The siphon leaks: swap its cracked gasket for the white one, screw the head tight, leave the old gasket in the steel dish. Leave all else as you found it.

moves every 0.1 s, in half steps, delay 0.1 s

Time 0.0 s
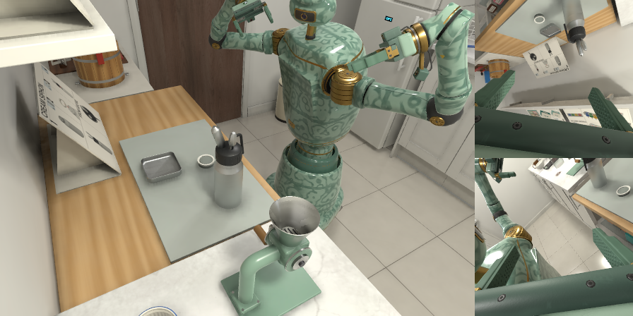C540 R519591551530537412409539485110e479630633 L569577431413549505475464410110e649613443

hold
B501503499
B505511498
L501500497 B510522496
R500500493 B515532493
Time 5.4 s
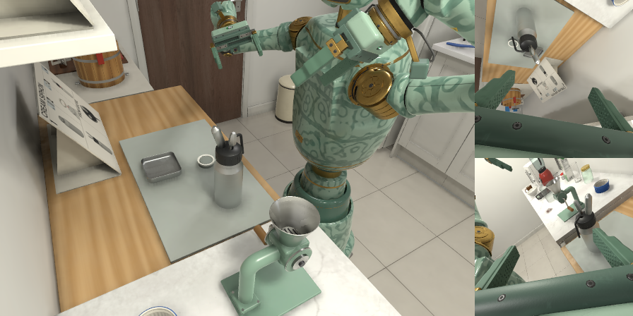C540 R501588462524529407405526484110e491614572 L528561376438577517438466430110e625559367

R475592438489496512500 L447544552485520472500
R477592441490496511500 L447548552485518472500
R479594443490494511500 L447552552485518472500
R480596444490494511500 L447556552485518472500
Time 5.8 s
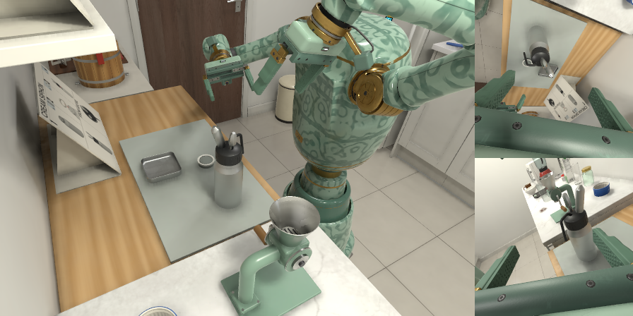C540 R496608449526524406404516478110e494627565 L517571387459590515422474443110e611543371

R480598444492496510500 L445558551485518472500e395470516
R481600446492496510500 L446564550485520472500e384494503
R482598448492496510500 L447568547485518472500e380506504
R482594452492496510500 L449566546486518473500e381514510
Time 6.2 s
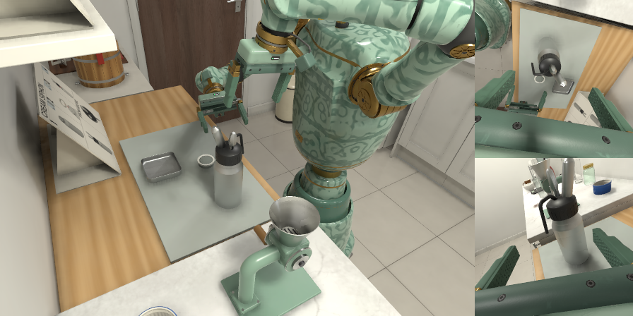C540 R492629437528520406404507473110e499639556 L505585398482598508410487457110e589536376

R483584457494498509500 L452560544488516477500e389520515
R489564467495498508500 L464546534489512483500e414522513
R493542478 L476530522493508488500e443518510
R498520489499500503500 L490512511497504495500e472512504
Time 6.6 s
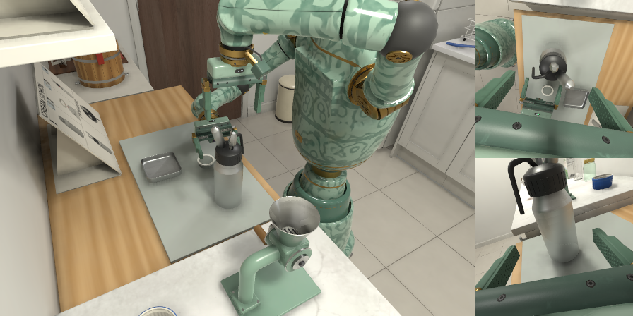C540 R489644429530517406405501470110e504646546 L496597406499600500405499468110e566540379

hold
hold
hold
hold
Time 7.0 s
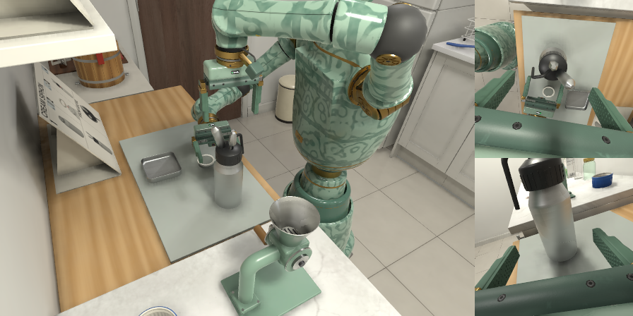C540 R488646428529517406405500470110e504647545 L495598407500600500405500469110e562541379

L501500502
R503504489 L501500502500478500500e495510492
R508516471 L501500502500436500500e490524480
R514526451 L501498497500404500500e492522484
R518530437 L501500497500394500500e495514489
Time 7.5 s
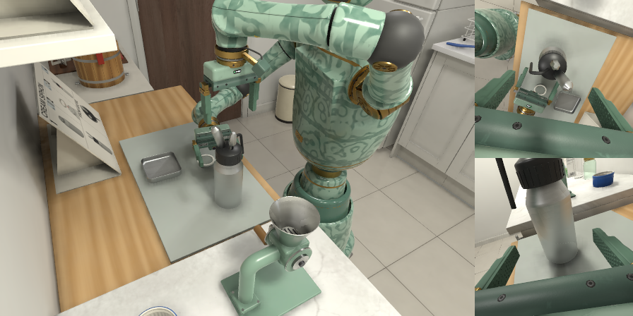C540 R489649424529517406405500470110e505647542 L495598407500600500419500442110e562543377

R520524433 L501500502498394501500e494514490
R522518437 L501498502498394501500
R519514443 L503500501500416500500
R514506451 L500498500501458502500
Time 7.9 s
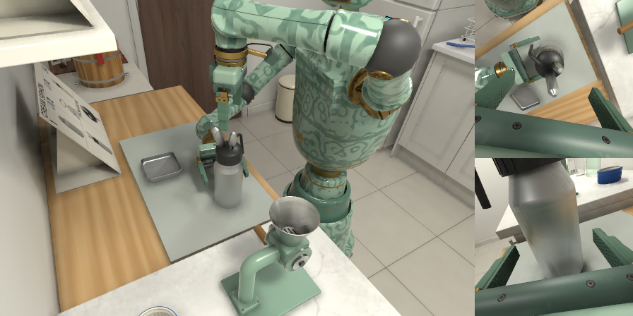C540 R494654410530517406405500470110e508648529 L495598407500600500482500402110e560546375

R512502467
R507500484 L501498502500500500500
R501500497
hold
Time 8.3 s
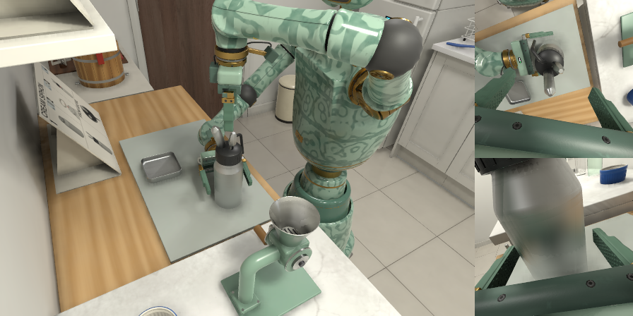C540 R495654404529517406405500470110e509647522 L495598407500600500492500400110e561546375

hold
hold
hold
L503498501
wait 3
R501498502500500500460 L500524507
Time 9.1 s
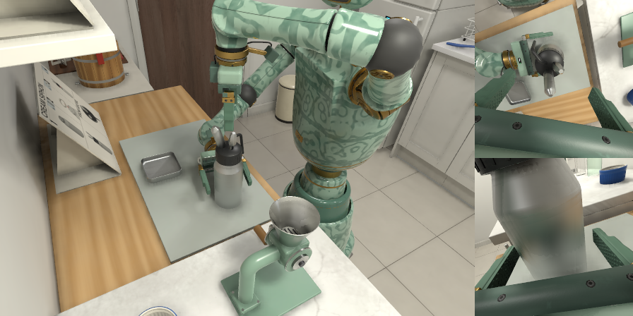C540 R495654404529517406405500470110e509647522 L495598407500600500492500400110e561546375

R501498502500500500460 L497550511e485524488
R500500500500500500460 L497574511e482534483
R502500499500500500460 L498584508e482536483
R502500499500500500490 L500584504e483536484
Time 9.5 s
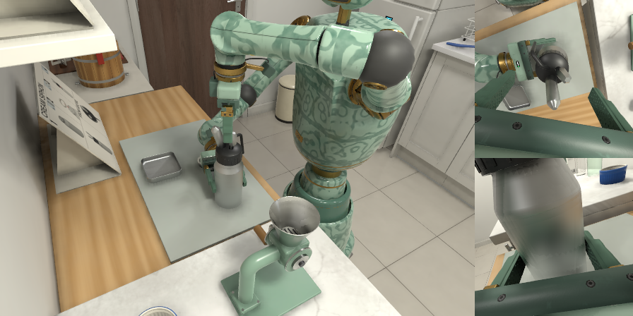C540 R495654404529517406405500470078e509647523 L495612409500600500492500400110e557552373

R502500499500500500490 L501574502e486534485
R502500499500500500490 L503558501
L502542499
L502522499
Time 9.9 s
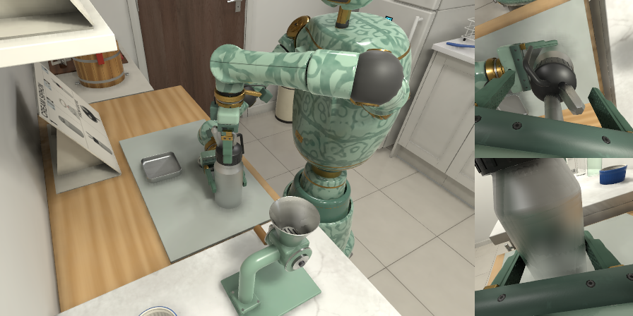C540 R495654404529517406405500470078e509647523 L495624409500600500492500400110e555557371

L500506500
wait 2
L500498500500500500460
L500498500500500500460
L503498501500500500460
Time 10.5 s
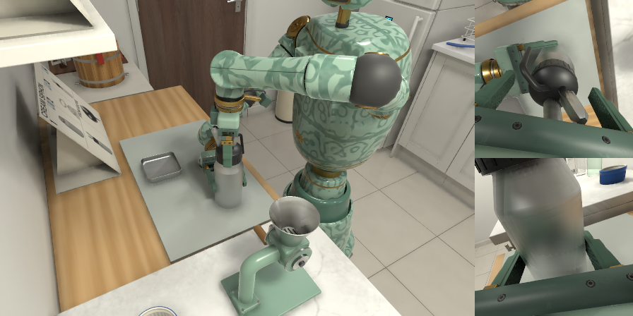C540 R495654404529517406405500470078e509647523 L495626409500600500492500400110e555558370

L503500501500500500460
L502500499500500500460
L500500500500500500490
L500500500500494500490
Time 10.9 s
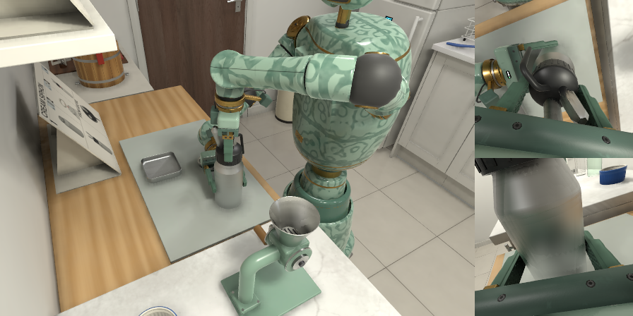C540 R495654404529517406405500470078e509647523 L495626409500600500492500400069e555558370

L500500500500482500490
L500500500498466501500
L501498502498446501500
L501498502498426501500e499504498
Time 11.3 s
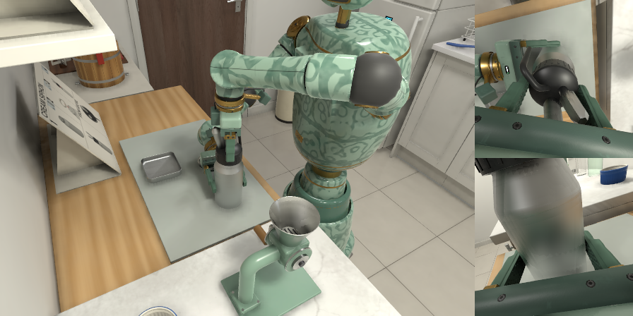C540 R495654404530517406405500470078e509647522 L495626409500600500509500400069e555557370

L501498502498406501500
L501498502498394501500
L499498503498390501500e497500502
L499498503500390500500
